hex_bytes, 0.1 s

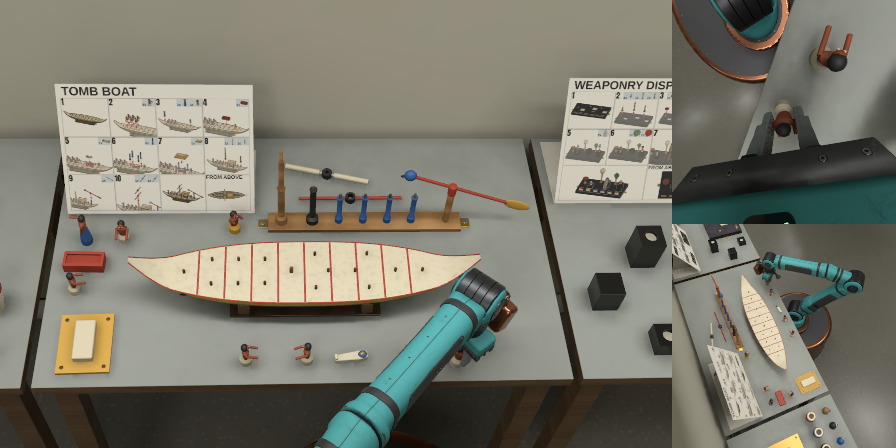R 328 1655 894, 0 100 0, -63 0 78, 28. Camera 1696, 4 81 59, 100 -5 0

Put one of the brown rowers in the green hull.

8178267158007FD85CFFF
